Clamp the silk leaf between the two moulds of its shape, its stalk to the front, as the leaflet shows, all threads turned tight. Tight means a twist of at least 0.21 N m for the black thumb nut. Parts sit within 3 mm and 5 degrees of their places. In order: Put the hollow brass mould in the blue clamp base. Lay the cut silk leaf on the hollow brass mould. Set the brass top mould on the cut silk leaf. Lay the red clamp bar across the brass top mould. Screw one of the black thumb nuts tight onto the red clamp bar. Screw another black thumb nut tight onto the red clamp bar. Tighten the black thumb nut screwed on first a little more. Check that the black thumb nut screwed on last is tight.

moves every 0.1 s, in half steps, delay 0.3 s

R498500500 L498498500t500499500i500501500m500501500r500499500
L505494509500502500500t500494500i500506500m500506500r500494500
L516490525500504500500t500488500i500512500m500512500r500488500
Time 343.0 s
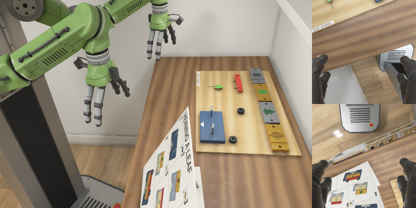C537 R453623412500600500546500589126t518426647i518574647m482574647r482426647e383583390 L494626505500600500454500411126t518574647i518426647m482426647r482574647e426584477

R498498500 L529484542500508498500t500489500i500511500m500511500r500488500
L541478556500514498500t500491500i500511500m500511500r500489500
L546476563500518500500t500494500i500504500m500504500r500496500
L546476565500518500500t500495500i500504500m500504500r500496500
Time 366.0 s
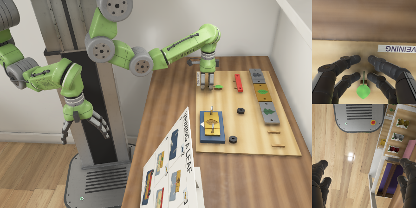C537 R423667428500600500599500512126t518426647i518574647m482574647r482426647e365627473 L543684518500600500510500599011t518514647i518486647m482486647r482514647e470634496

Lt500495500i500505500m500505500r500495500
Lt500498499i500504498m500504498r500496498
Lt500495497i500508495m500509495r500491495
Lt500498498i500504497m500505497r500495497
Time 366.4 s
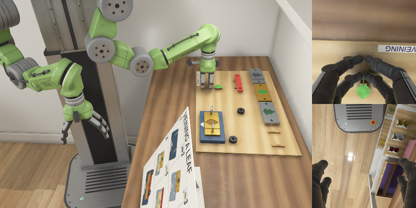C537 R423667428500600500599500512126t518426647i518574647m482574647r482426647e365627473 L543683518500600500510500599000t518507647i518492647m482491647r482508647e470634496

Lm500504498
Li500503499
hold
L500488500
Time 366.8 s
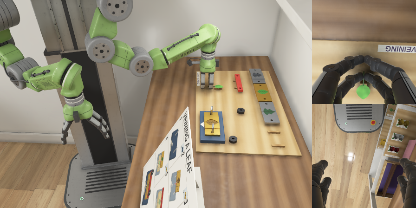C537 R423667428500600500599500512126t518426647i518574647m482574647r482426647e365627473 L543683518500600500510500599000t518506646i518493646m482493646r482507647e470634496

L500466500
L497440497
L494416492
L488418466
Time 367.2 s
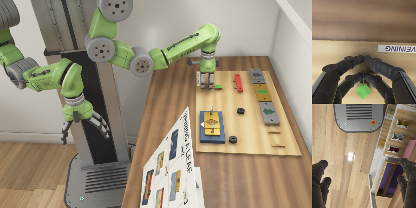C537 R423667428500600500599500512126t518426647i518574647m482574647r482426647e365627473 L543683518500600500510500599000t518506646i518493646m482492646r482507647e471634496

L478446425
Re500498500 L472476397e464492476
L469494386e463504481
L469502383499502501500
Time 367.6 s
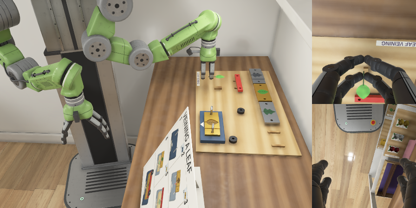C537 R423667428500600500599500512126t518426647i518574647m482574647r482426647e365627473 L542667515500600500510500599000t518506646i518493646m482492646r482507647e470626495

L469504383
L468506384
L468506384
L469506389
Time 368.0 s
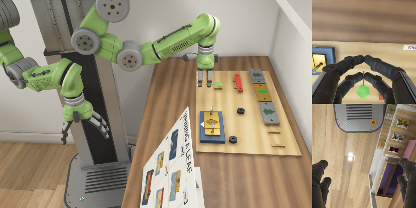C537 R423667428500600500599500512126t518426647i518574647m482574647r482426647e365627473 L536664492500600501511499599000t518506646i518493646m482492646r482507647e462625491

L471506396
L475504414
L482502435
L490502462
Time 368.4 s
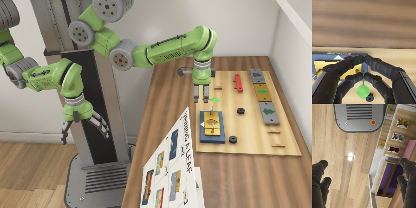C537 R423667428500600500599500512126t518426647i518574647m482574647r482426647e365627473 L529666467500600501511499599000t518506646i518493646m482492646r482507647e458623490

L494500486
hold
hold
hold
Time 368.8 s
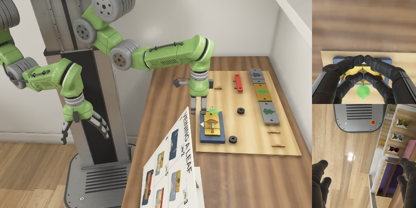C537 R423667428500600500599500512126t518426647i518574647m482574647r482426647e365627473 L525667453500600501511499599000t518506646i518493646m482492646r482507647e460622489

L494520503
L490542504
L492550503
L496546501
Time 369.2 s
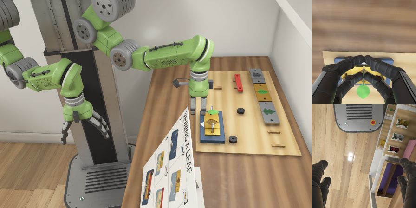C537 R423667428500600500599500512126t518426647i518574647m482574647r482426647e365627473 L525667453500600500511500599000t518506646i518493646m482492646r482507647e460622489

L499534501
L499522501
L499510501
hold
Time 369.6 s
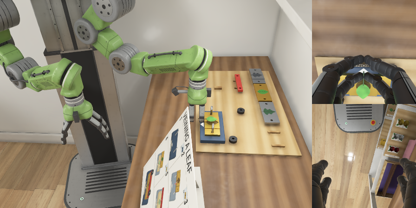C537 R423667428500600500599500512126t518426647i518574647m482574647r482426647e365627473 L523676453500600500511500599000t518506646i518493646m482492646r482507647e458627490

hold
hold
hold
hold
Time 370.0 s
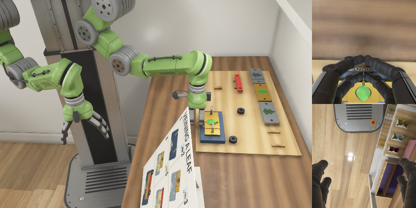C537 R423667428500600500599500512126t518426647i518574647m482574647r482426647e365627473 L523680453500600500511500599000t518506646i518493646m482492646r482507647e457629490

hold
Lt500501500i500500499m500501499r500499499
Lt500506500i500495500m500496499r500504499
Lt500509500i500491501m500492500r500508500
Lr500508500
hold
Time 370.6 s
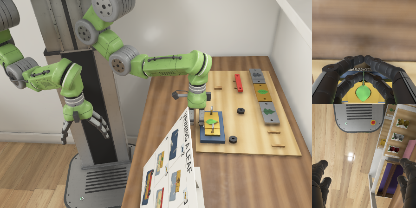C537 R423667428500600500599500512126t518426647i518574647m482574647r482426647e365627473 L523680453500600500511500599000t518507646i518493646m482492646r482508646e457629490

hold
hold
hold
Re500498500 L497494500e501514499
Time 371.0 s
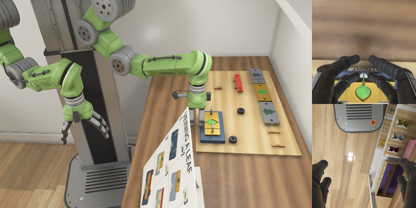C537 R423667428500600500599500512126t518426647i518574647m482574647r482426647e365627473 L523680453500600500511500599015t518516646i518484647m482484646r482516646e457629490

L497490500
hold
hold
hold
hold
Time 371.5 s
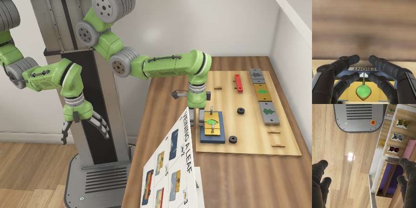C537 R423667428500600500599500512126t518426647i518574647m482574647r482426647e365627473 L523679453500600500511500599015t518516646i518484647m482484646r482516646e457631490

Lt500496500i500505500m500505500r500496500
hold
Lt500496500i500506499m500505500r500496500
Lt500496500i500506499m500505500r500496500
Lt500496500i500505500m500505500r500496500
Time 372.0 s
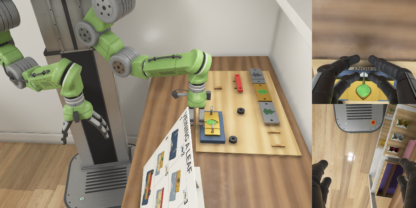C537 R423667428500600500599500512126t518426647i518574647m482574647r482426647e365627473 L523678453500600500511500599011t518514646i518486647m482486647r482515646e458630490

Lt500496500i500504500m500505500r500496500
Lt500496500i500504500m500505500r500496500
Lt500496500m500501500r500498500
Lt500498499i500505498m500505498r500495498
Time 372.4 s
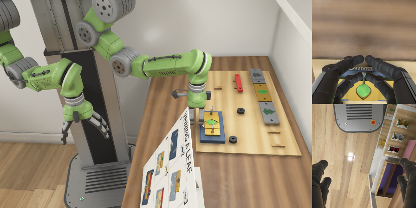C537 R423667428500600500599500512126t518426647i518574647m482574647r482426647e365627473 L523679453500600500511500599000t518508646i518493646m482492647r482510646e458630490

Lm500505497
hold
hold
Li500504498
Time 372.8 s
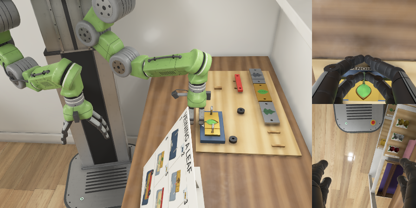C537 R423667428500600500599500512126t518426647i518574647m482574647r482426647e365627473 L523679453500600500511500599000t518507647i518494647m482493647r482509647e458630490

L500498503
L501496501
L503498500
L503500500
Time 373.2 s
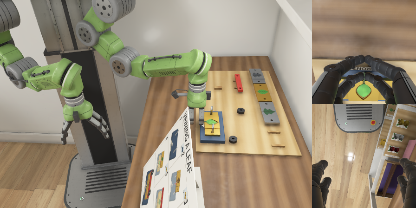C537 R423667428500600500599500512126t518426647i518574647m482574647r482426647e365627473 L523678453500600500511500599000t518507646i518494646m482494646r482509646e458630490

L501502501
L501502501
L500502500
L499502501
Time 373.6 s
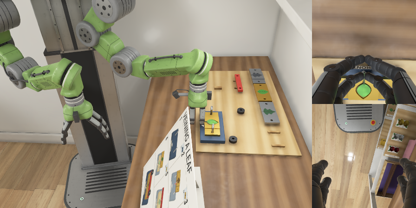C537 R423667428500600500599500512126t518426647i518574647m482574647r482426647e365627473 L524678453500600500511500599000t518507646i518494646m482494646r482509646e458630490

L499502501
hold
hold
Lr500496498
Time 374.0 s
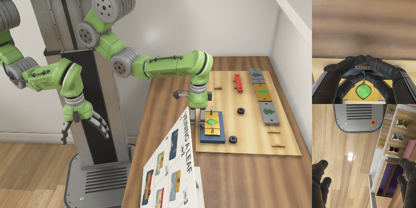C537 R423667428500600500599500512126t518426647i518574647m482574647r482426647e365627473 L524679453500600500511500599000t518507646i518494646m482494646r482509646e458631490

Lt500500499i500500499m500501499r500499499
Lt500505500i500494500m500495500r500504500
Lt500508500i500490500m500491500r500507500
Li500491501m500491501
Lm500494500
hold
